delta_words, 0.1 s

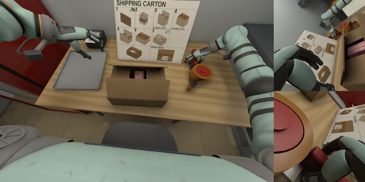R 352 459 420, 0 100 0, -99 0 15, 42, tips 18 10 105, 17 54 101, 3 75 106. L -161 243 281, 23 96 13, -84 26 -48, 44, tips 13 -11 104, 18 -68 105, 3 -68 105. Base. Camera 472, -1 90 44, 100 1 0

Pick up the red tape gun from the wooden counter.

R down 1 tipaway 0 open 25t496489499i499519502m500514498 L close 1t500501500i500501500m500500501 B500500500
